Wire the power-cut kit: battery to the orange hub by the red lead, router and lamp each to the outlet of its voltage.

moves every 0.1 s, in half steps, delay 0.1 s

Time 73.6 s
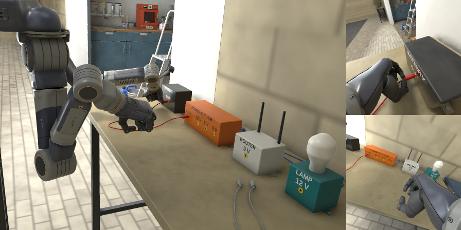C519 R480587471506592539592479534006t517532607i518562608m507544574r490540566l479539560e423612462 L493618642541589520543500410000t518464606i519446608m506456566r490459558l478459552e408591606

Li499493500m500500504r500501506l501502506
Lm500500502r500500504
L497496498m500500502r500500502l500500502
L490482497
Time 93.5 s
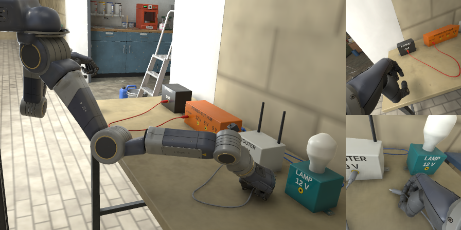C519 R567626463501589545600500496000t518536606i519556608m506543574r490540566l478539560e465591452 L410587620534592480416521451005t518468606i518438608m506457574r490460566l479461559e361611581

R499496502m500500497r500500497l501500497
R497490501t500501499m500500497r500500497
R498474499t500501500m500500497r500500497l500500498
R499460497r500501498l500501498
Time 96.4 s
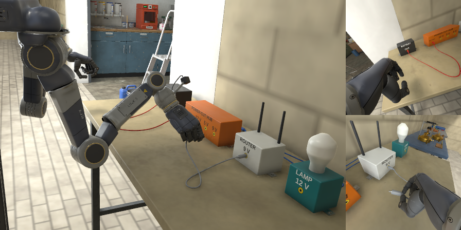C519 R525609511537590523554500416000t517536606i519553608m507545563r489543556l478541551e446607476 L410587620534592480416521451005t518468606i518438608m506457574r490460566l479461559e361611581

R503524593502532501500
R518530586500524500500
R527528560500514500500
R526522534502504501500
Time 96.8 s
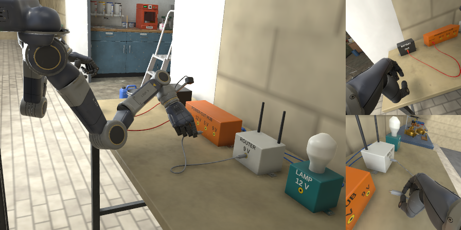C519 R525613529541590514533499405000t517536606i519553608m507545563r489543556l478541551e456599491 L410587620534592480416521451005t518468606i518438608m506457574r490460566l479461559e361611581

R520514514
R510506503t501506497i501495497
R503502499t501504498i501497498
Rt501503499m500500502r500499502l501500501
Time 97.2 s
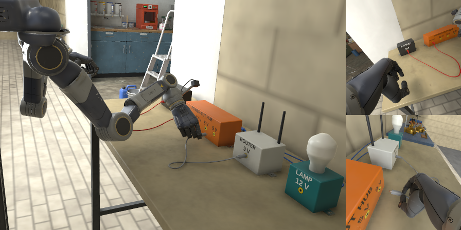C519 R530617536541590512529500404000t517536606i519553608m507545563r489543556l478541551e459595495 L410587620534592480416521451005t518468606i518438608m506457574r490460566l479461559e361611581

Rm500500503l501499502
Ri500497499r500499502l501499502
Rm500500502r500499502
hold
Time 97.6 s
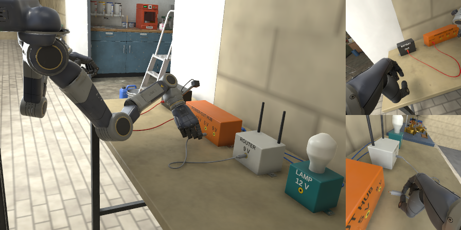C519 R530618536541590512529500404000t517536607i519553608m507544566r490542558l478541553e459595495 L410587620534592480416521451005t518468606i518438608m506457574r490460566l479461559e361611581

hold
hold
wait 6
R503498499499502502500
R508498502
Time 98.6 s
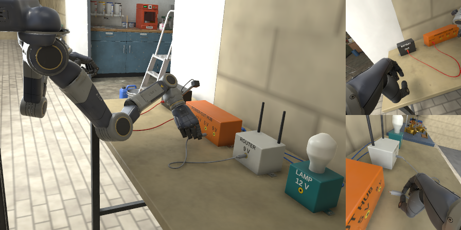C519 R530618536541590512529500404000t517536607i519554608m507544567r490541559l479540553e459596495 L410587620534592480416521451005t518468606i518438608m506457574r490460566l479461559e361611581

R511498504498504503500
R513498505500504504500
R515498507500502504500
R515498507499502502500
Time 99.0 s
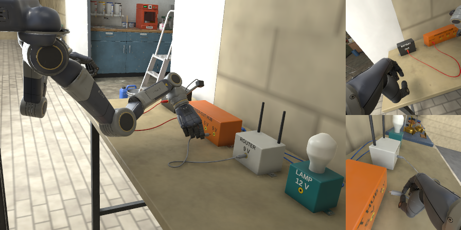C519 R533618537539592510526500404000t517536607i519554608m507544567r490541559l479540553e461593498 L410587620534592480416521451005t518468606i518438608m506457574r490460566l479461559e361611581

R513500505
R508500502
R506498501
R506498501
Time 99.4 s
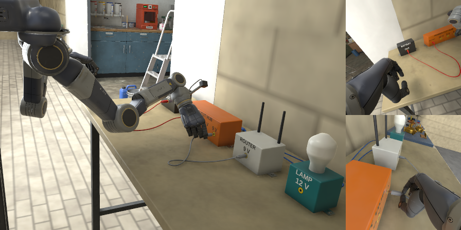C519 R536618538538592509526499403000t517536607i519554608m507544567r490541559l479540553e463590500 L410587620534592480416521451005t518468606i518438608m506457574r490460566l479461559e361611581

R505498503
R505498503
R507498504t501504498i501496498l500500501
R510498503t502505498r500500499
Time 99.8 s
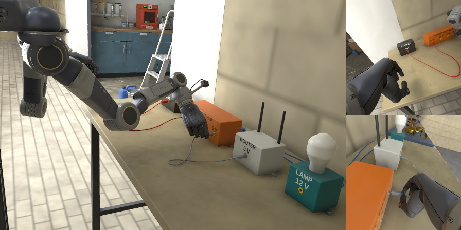C519 R537618539538592509526499403000t516536606i519554608m507544567r490541559l479540553e464589501 L410587620534592480416521451005t518468606i518438608m506457574r490460566l479461559e361611581

R510498503i501495497m500500499r500501498l500501499
R510498506t502506498i501494497m500500498
R512498507t502506497m500500497r500501498l500501498
R514496508t503506497i501493496r500501498
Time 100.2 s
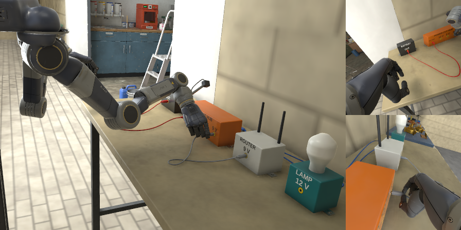C519 R538618539538592509525499403000t515537606i519554608m507544565r490542558l478541553e464588502 L410587620534592480416521451005t518468606i518438608m506457574r490460566l479461559e361611581

R515496509m500501498
R515496509l501500499
hold
hold
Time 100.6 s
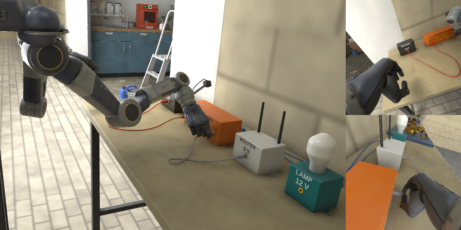C519 R539618540538592509525499403000t514537605i519555609m507545563r490543556l478542551e465586503 L410587620534592480416521451005t518468606i518438608m506457574r490460566l479461559e361611581

R504498500
R501498498
R498498496
R496498495
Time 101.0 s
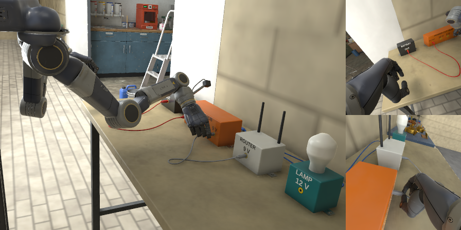C519 R539618540538592510526499403000t515537606i519554609m507545563r490543556l478542551e465587503 L410587620534592480416521451005t518468606i518438608m506457574r490460566l479461559e361611581

hold
Ri501494497
Rt502503499i501496498m500500501
Rm500499502r500499502l500500501
Ri501497498m500500502
Rt502501499i500499498m500499504r500498502l500500502
Rt502498500i499504499m500500506r500497504l500500503
